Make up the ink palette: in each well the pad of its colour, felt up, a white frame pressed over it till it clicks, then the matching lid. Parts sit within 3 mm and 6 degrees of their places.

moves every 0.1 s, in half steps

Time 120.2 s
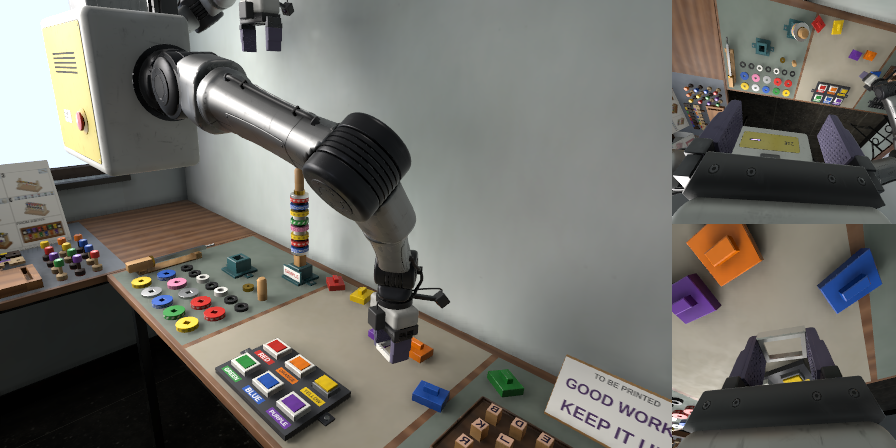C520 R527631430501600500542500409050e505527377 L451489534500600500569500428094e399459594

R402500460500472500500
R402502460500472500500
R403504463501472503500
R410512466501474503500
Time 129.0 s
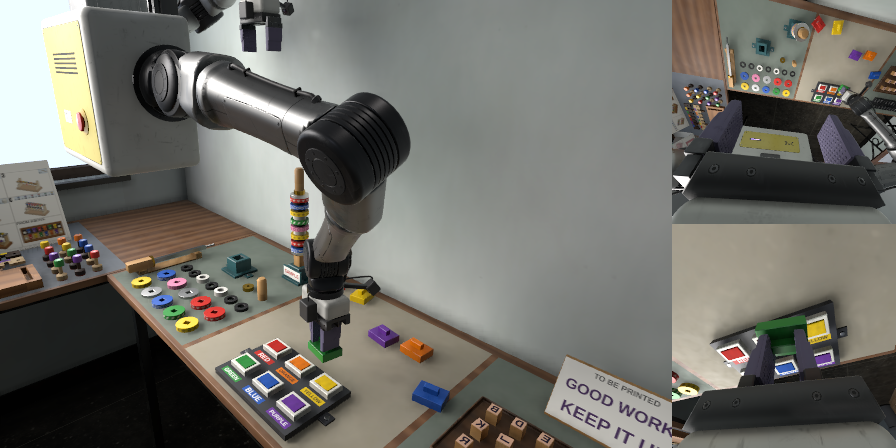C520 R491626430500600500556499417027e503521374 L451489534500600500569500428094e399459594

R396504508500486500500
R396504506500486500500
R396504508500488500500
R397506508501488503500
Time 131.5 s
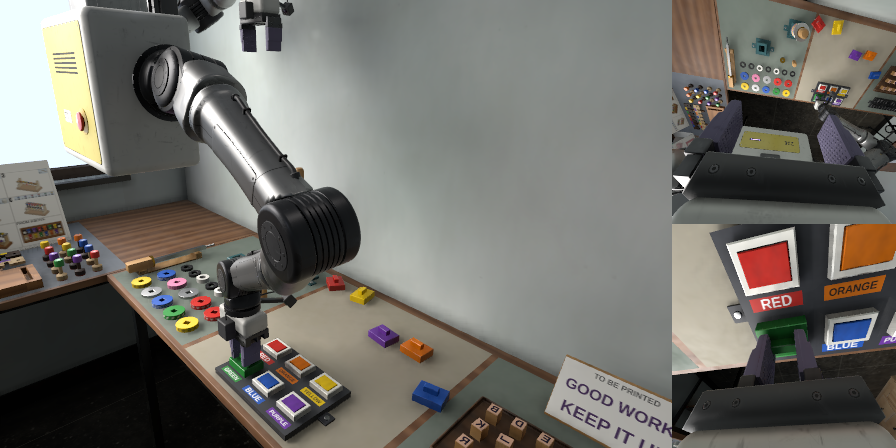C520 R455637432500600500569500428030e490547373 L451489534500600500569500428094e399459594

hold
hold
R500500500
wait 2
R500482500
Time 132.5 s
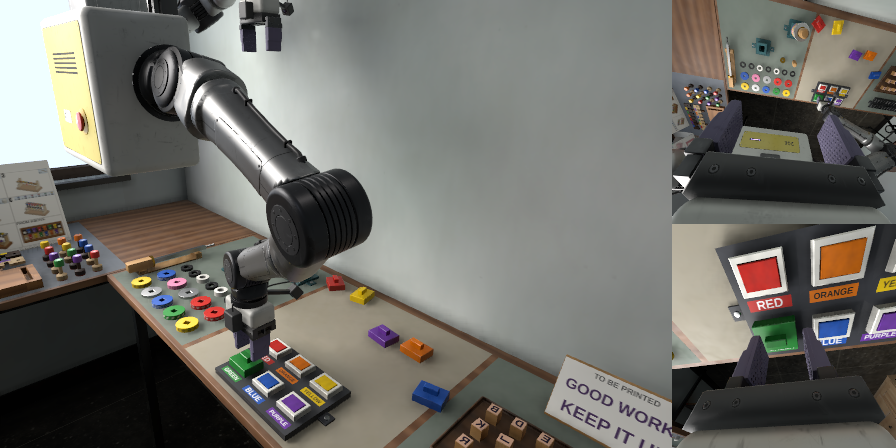C520 R460631431500600500571500429048e494539373 L451489534500600500569500428094e399459594

R592492482500494500500
R599494479500492500500
R599496479500494500500
R597498480500494500500
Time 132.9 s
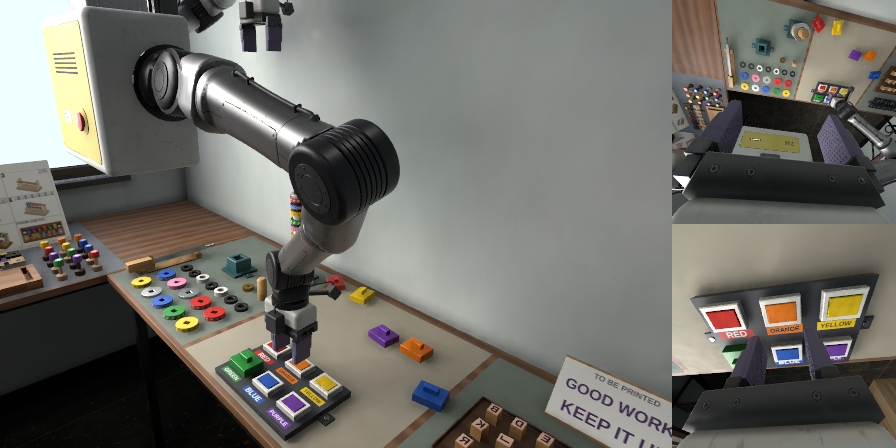C520 R481630427500600500574500432048e501526373 L451489534500600500569500428094e399459594

R597500480500492500500
R599500479501492498500
R599498479501494498500
R597500480500494500500
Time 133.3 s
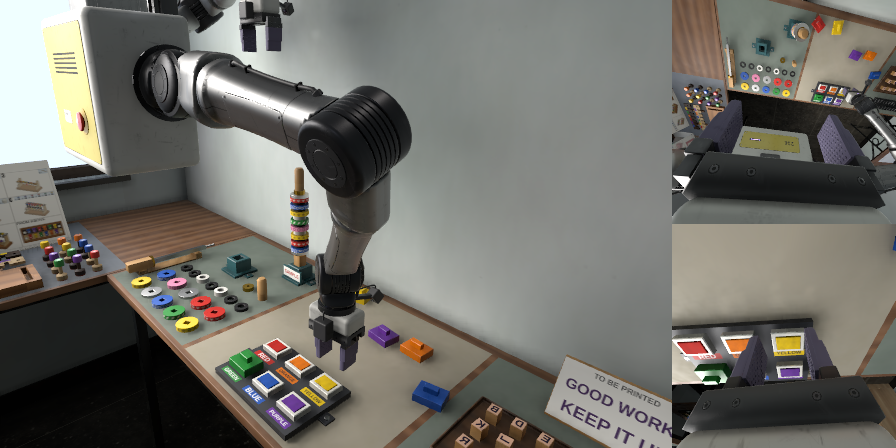C520 R503630423500600500577500437048e504518374 L451489534500600500569500428094e399459594

R597502480500492500500
R597502480498492499500
R598502478498494499500
R597502480500494500500
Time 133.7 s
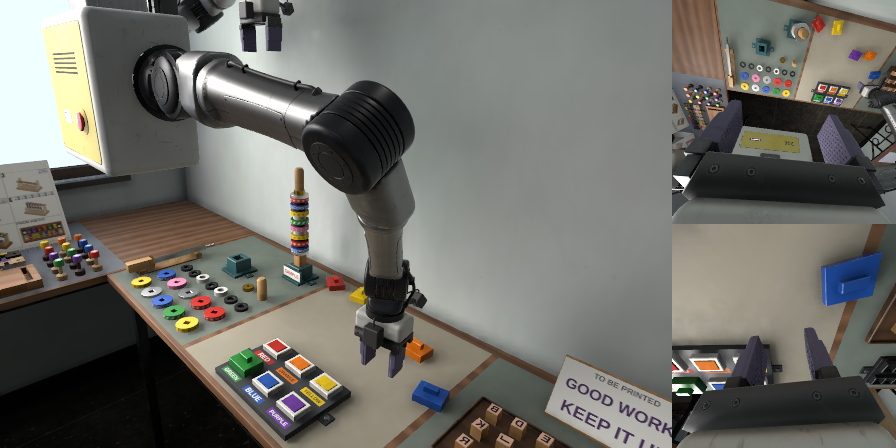C520 R524630419500600500580500441048e505518375 L451489534500600500569500428094e399459594

R595504479500492500500
R587510482500492500500
R573512485500494500500
R544514491
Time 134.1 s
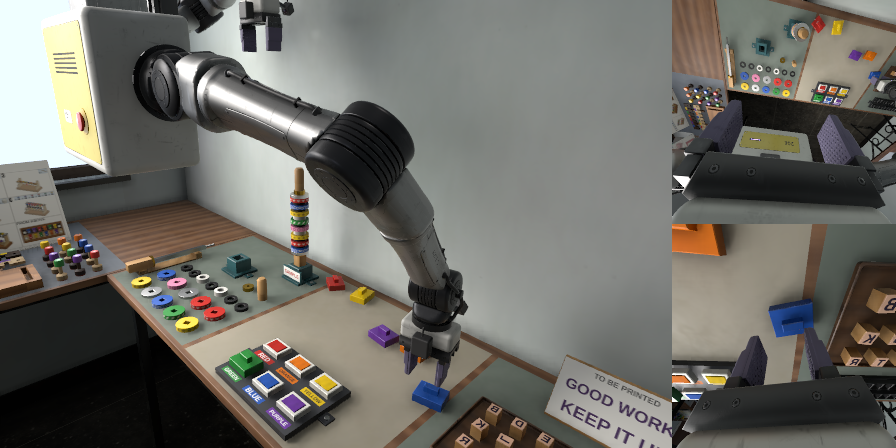C520 R544632415499600500583501445048e505524377 L451489534500600500569500428094e399459594

R514514498
R500510500
R498506499
hold
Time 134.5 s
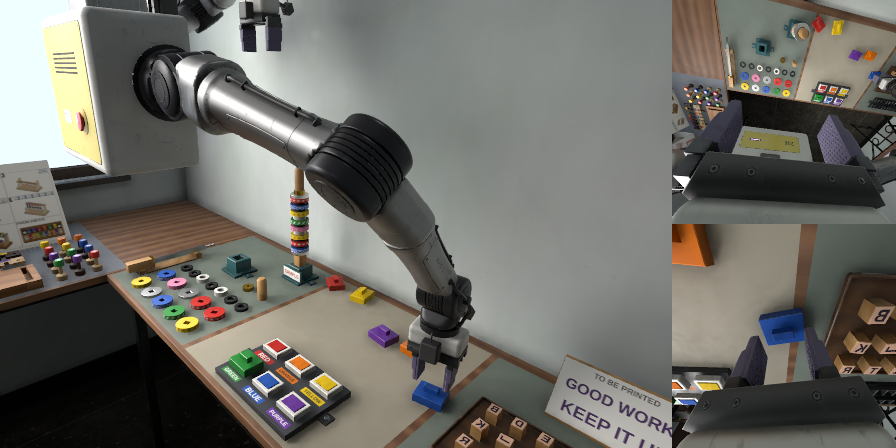C520 R546634414500600500584500445048e505527378 L451489534500600500569500428094e399459594

hold
hold
R498518499
R498534499500500500474
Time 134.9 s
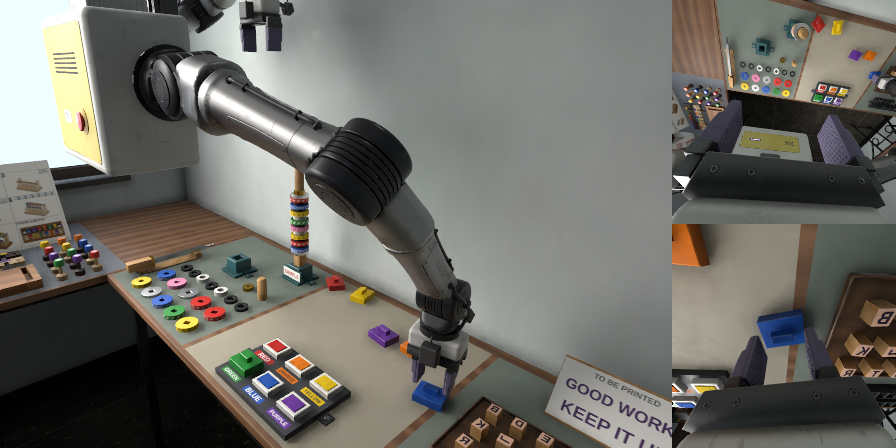C520 R545637414500600500584500445048e505528378 L451489534500600500569500428094e399459594

R497532501
R500518500
hold
hold
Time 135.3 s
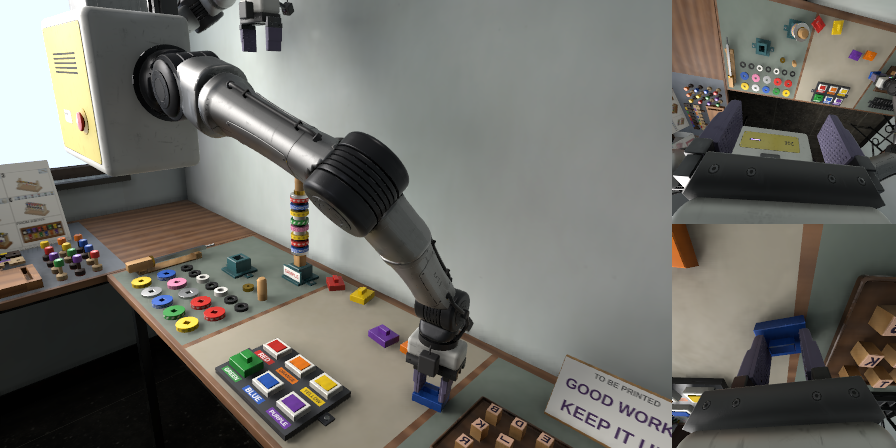C520 R545640414500600500584500445033e505532379 L451489534500600500569500428094e399459594

R499500502
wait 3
R500500500500500500495
hold
hold
R487478501
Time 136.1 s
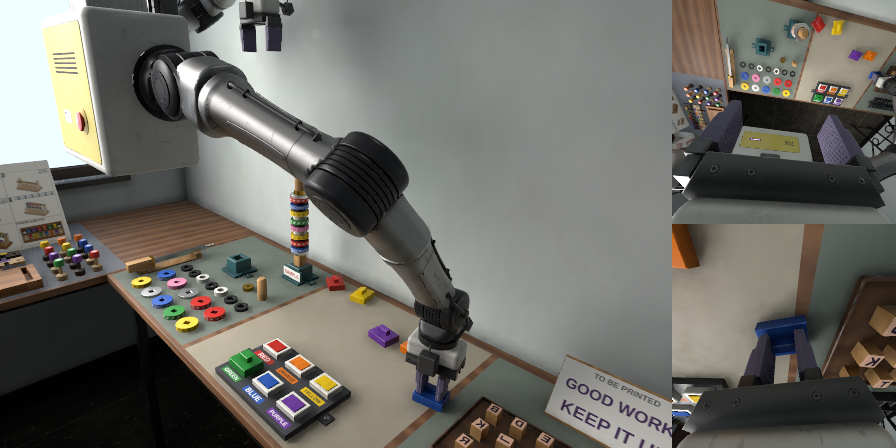C520 R545640414500600500584500445027e505532379 L451489534500600500569500428094e399459594

R468458503500504500500
R442456502500506500500
R417464504500508500500
R404474505500508500500
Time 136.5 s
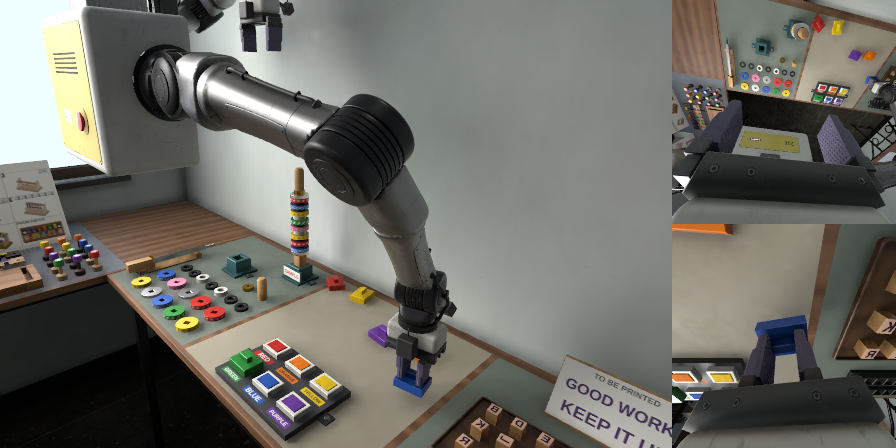C520 R533632415501600500581499442027e505520375 L451489534500600500569500428094e399459594

R401482506500508500500
R403486506502508501500
R403488506501508503500
R403492506499508502500
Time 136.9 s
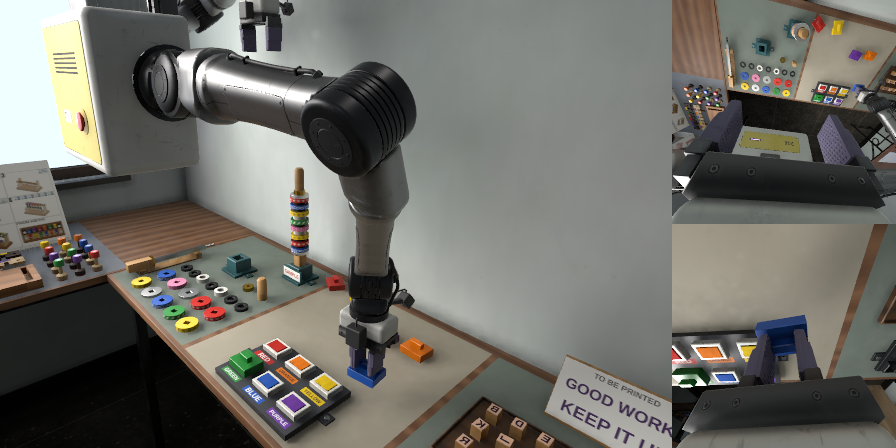C520 R512628416500600500578500437027e504512374 L451489534500600500569500428094e399459594

R401494506500508500500
R400496507500508500500
R401498506500510500500
R401500506500510500500
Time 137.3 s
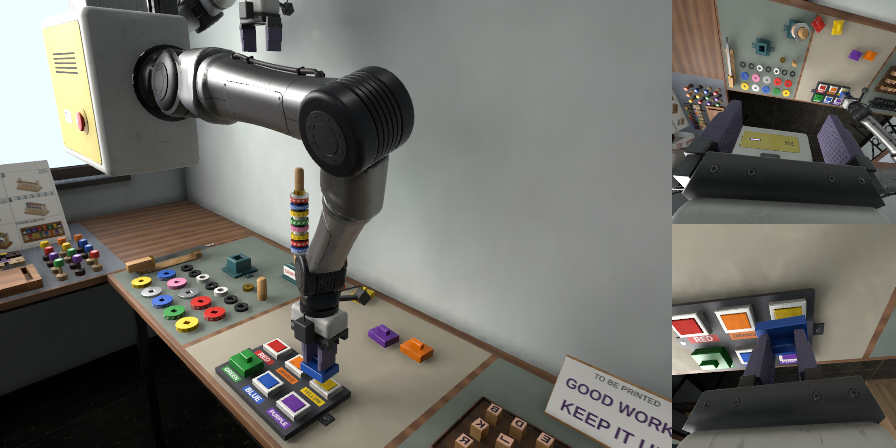C520 R492627417500600500574500433027e503513373 L451489534500600500569500428094e399459594

R403502506500508500500
R409508507500508500500
R423512505499506502500
R455514502
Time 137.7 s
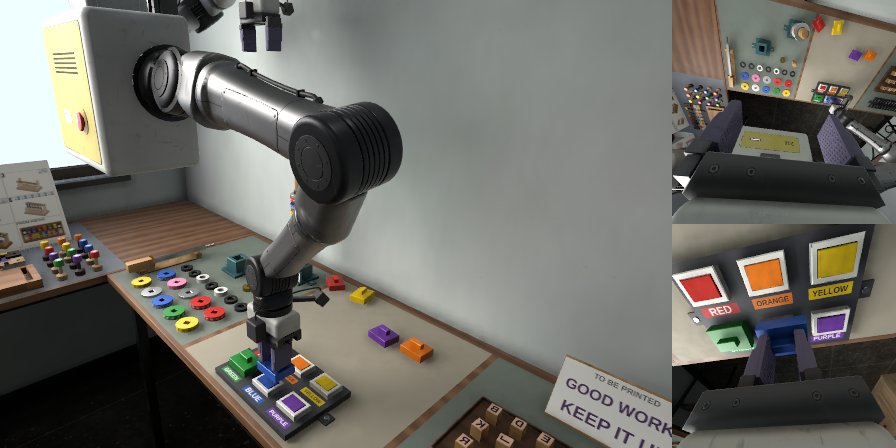C520 R470628418500600500569500428027e500522372 L451489534500600500569500428094e399459594

R487514501
R500510500
hold
R500502500
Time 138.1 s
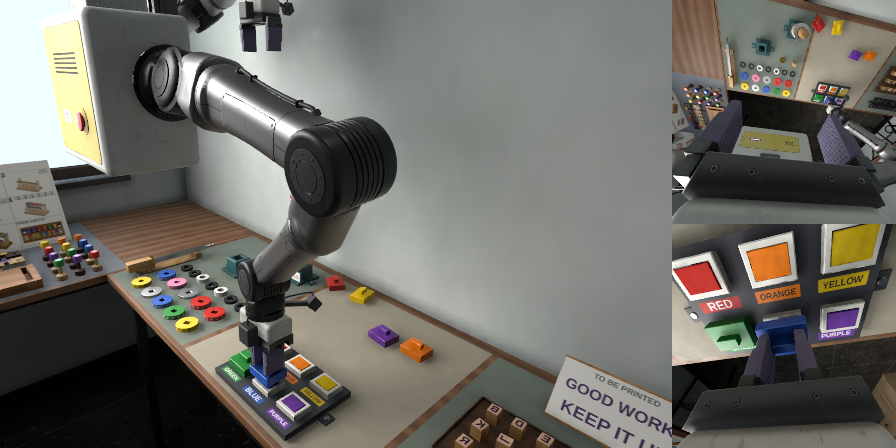C520 R468631418500600499569500428027e499525372 L451489534500600500569500428094e399459594

hold
hold
hold
R500508500
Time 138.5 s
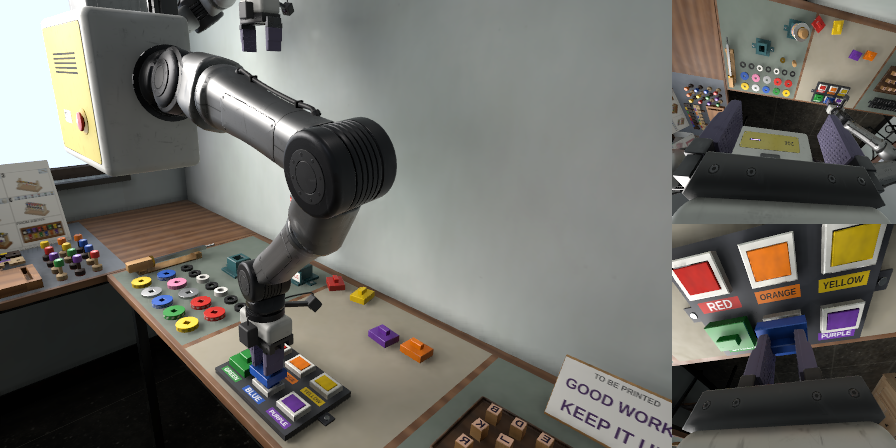C520 R468631418500600499569500428027e499525372 L451489534500600500569500428094e399459594

R500518500
R498524499
R501526498
R501520498
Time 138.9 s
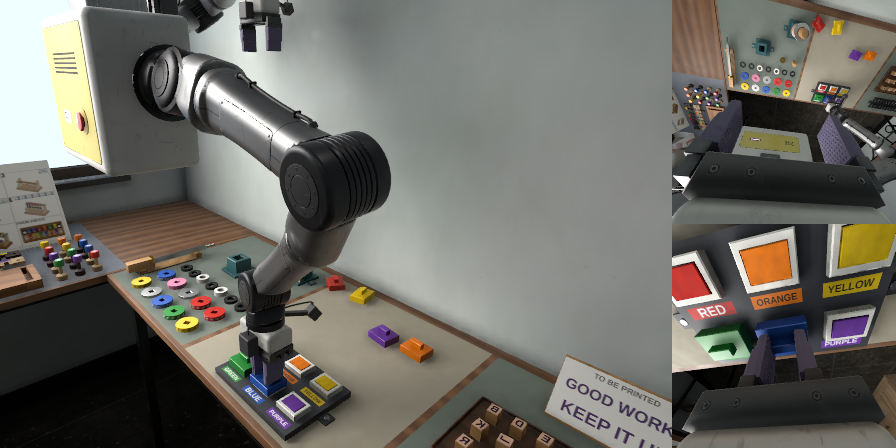C520 R468636418500600500569500428027e498529372 L451489534500600500569500428094e399459594

R500514500501500498511
hold
hold
hold
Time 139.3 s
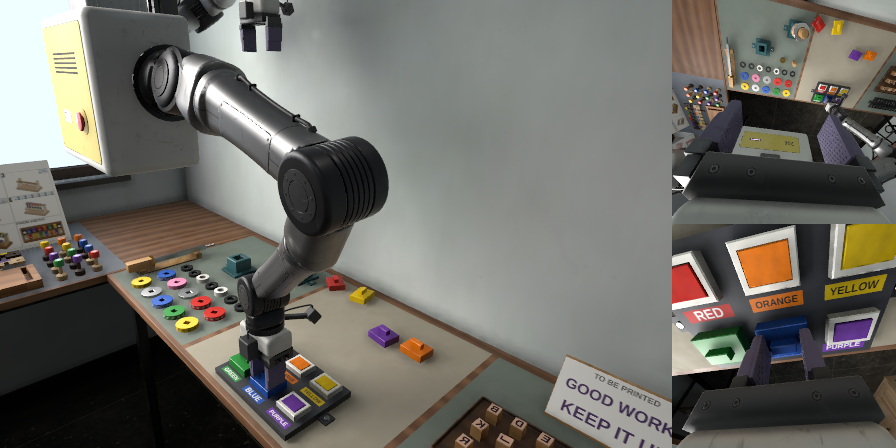C520 R468637418500600500569500428038e497531372 L451489534500600500569500428094e399459594

hold
hold
hold
R500482500
R504466502500500500510
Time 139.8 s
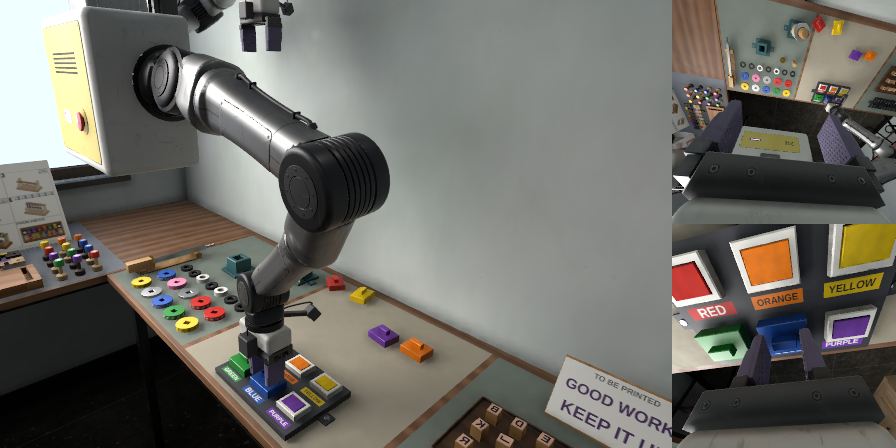C520 R468635418501600500569500428038e498530371 L451489534500600500569500428094e399459594

R524468515500502500500
R544478533
R565486549500504500500
R579494558500506500500
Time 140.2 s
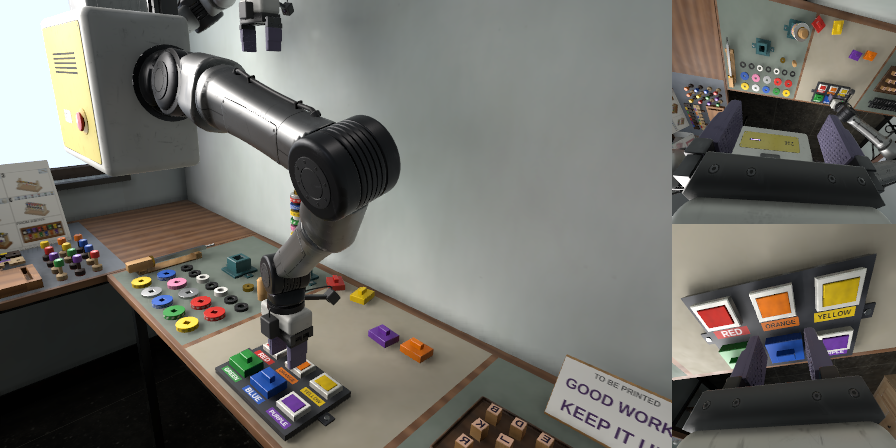C520 R479630426501600500568499426048e501526373 L451489534500600500569500428094e399459594

R586496563500506500500
R586498563500504500500
R586498563502504501500
R586500563502504501500e515530529
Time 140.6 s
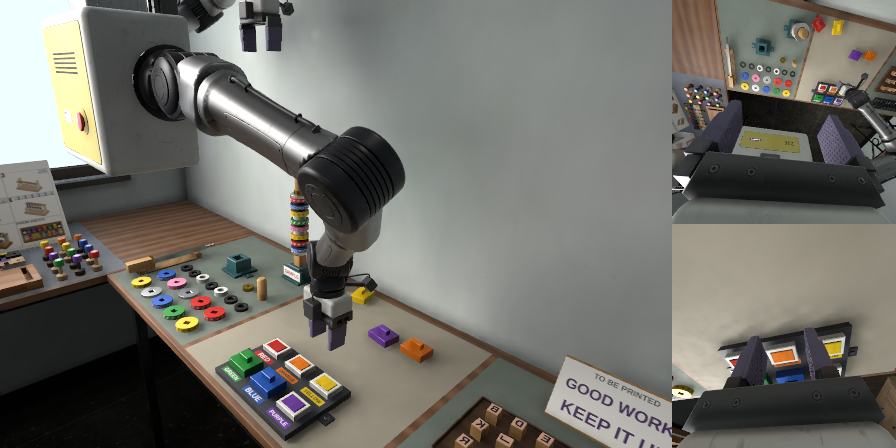C520 R498630440500600500565500424048e503530377 L451489534500600500569500428094e399459594

R586500563500506500500
R587502564
R586504563500504500500
R582506561500506500500
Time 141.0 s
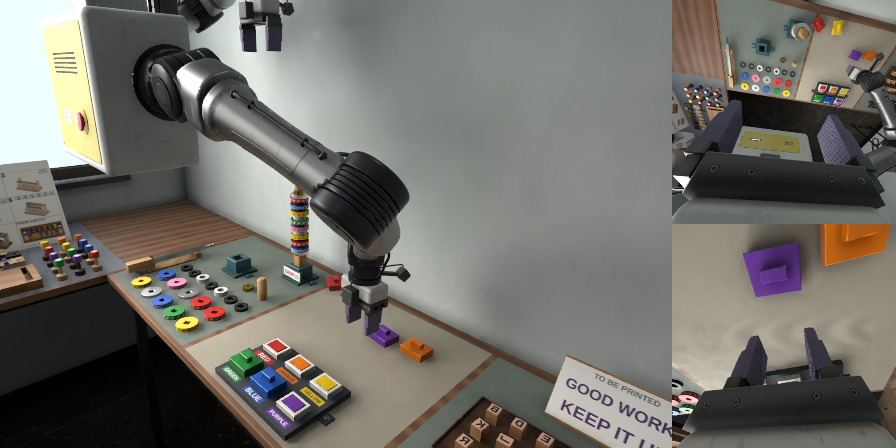C520 R517631454499600500562501421048e506539385 L451489534500600500569500428094e399459594

R577510557501506498500
R566514548501504498500
R538514528
R512512508
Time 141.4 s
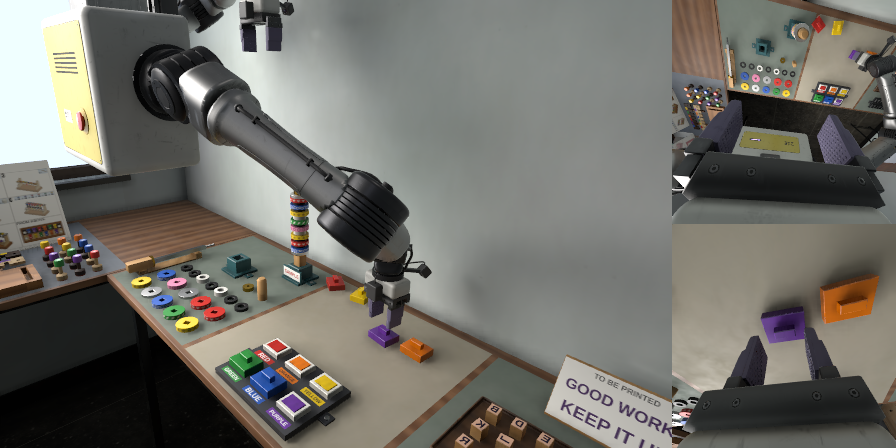C520 R528633463500600500560501420048e508548394 L451489534500600500569500428094e399459594

R499510497
R499506497
R500502500
hold
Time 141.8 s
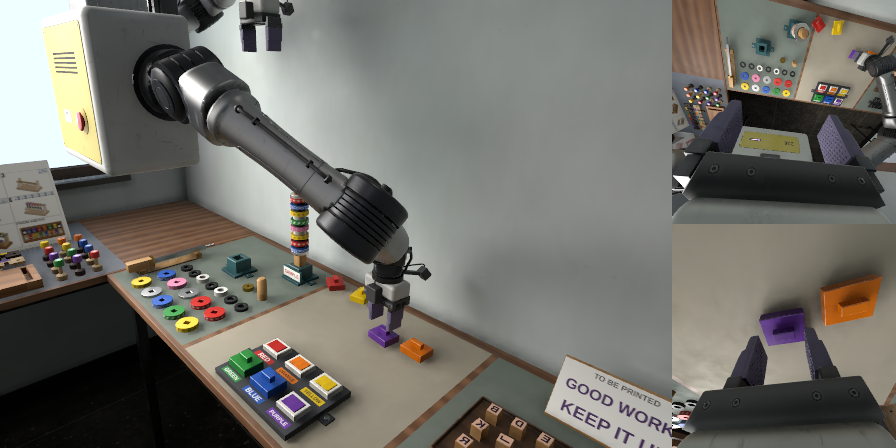C520 R528634463500600500560500420048e508548394 L451489534500600500569500428094e399459594

hold
R500518500
R502534501498500499474
R499530502
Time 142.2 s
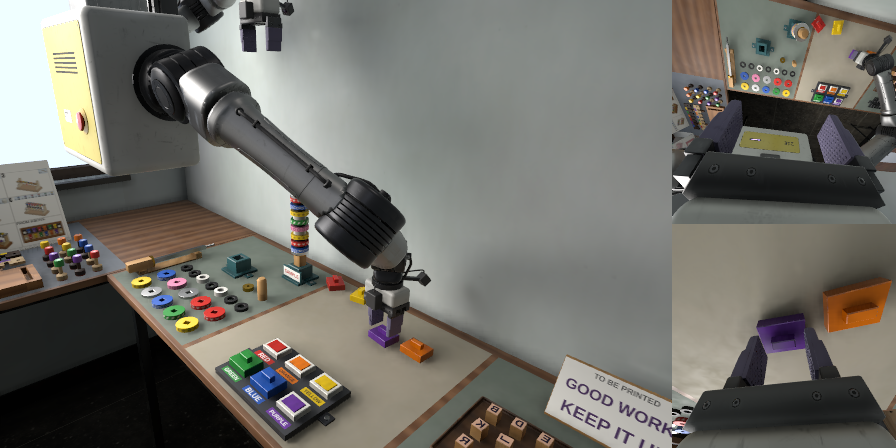C520 R528639463500600500560500420048e507551395 L451489534500600500569500428094e399459594

R499518502
hold
hold
hold
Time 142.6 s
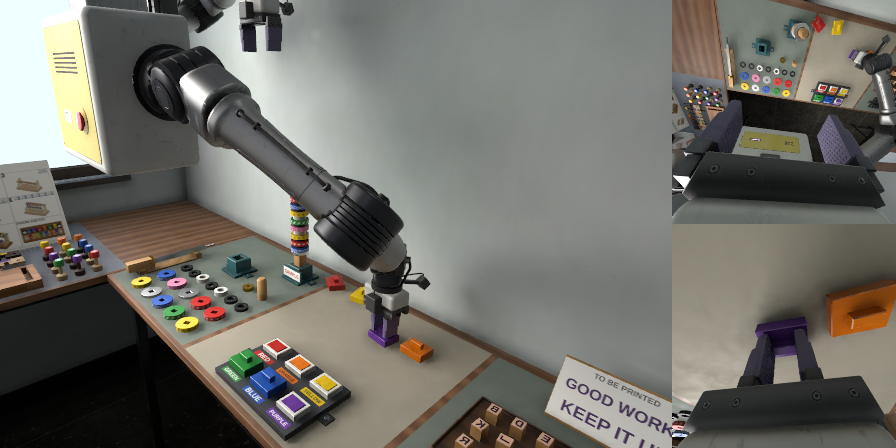C520 R528640463500600500560499420028e507552396 L451489534500600500569500428094e399459594

hold
hold
R500500500500500500495
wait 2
R489476486
R475452469500498500500
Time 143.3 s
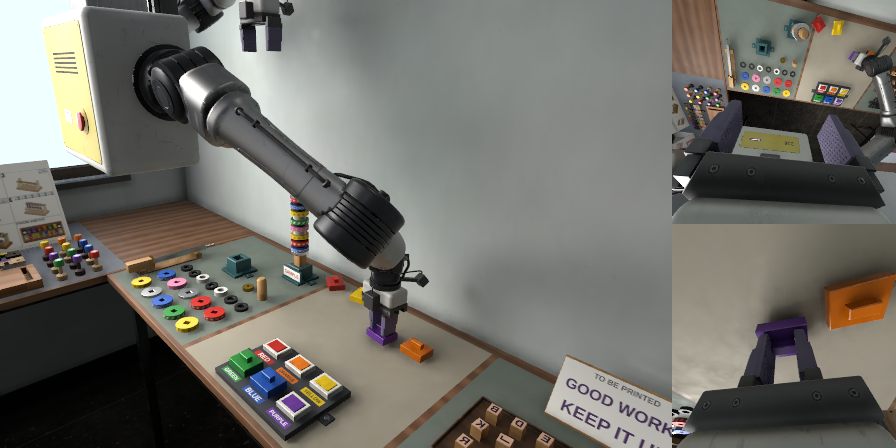C520 R526637461501600500560499420027e507551395 L451489534500600500569500428094e399459594

R458452442500496500500
R442464425501494503500
R430474418501494503500
R429482415500496500500
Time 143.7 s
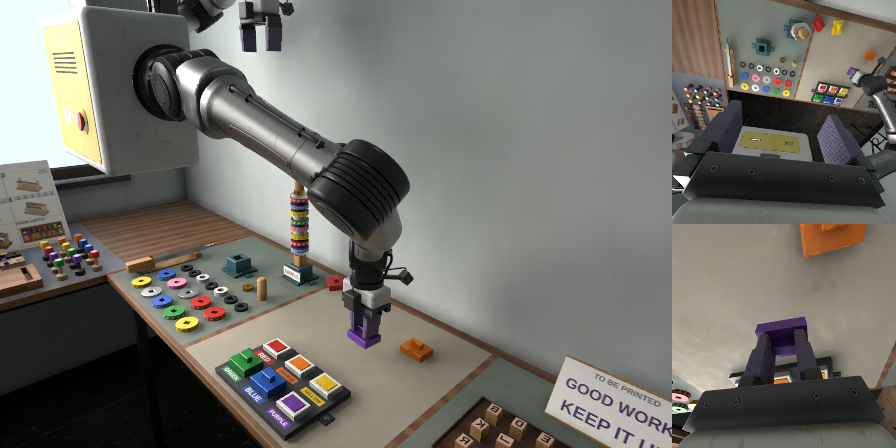C520 R513629445500600500563500423027e506535382 L451489534500600500569500428094e399459594

R431486414500496500500
R431490414500496500500
R431494414500494500500
R431496416499494502500
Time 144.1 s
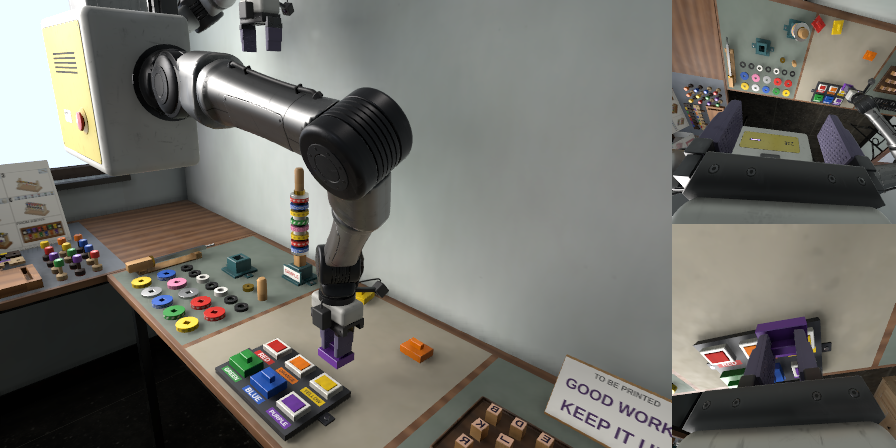C520 R498627425501600500566500425027e504519374 L451489534500600500569500428094e399459594

R430498413499496502500
R431502414500496500500
R437508421500496500500
R445512433499496502500
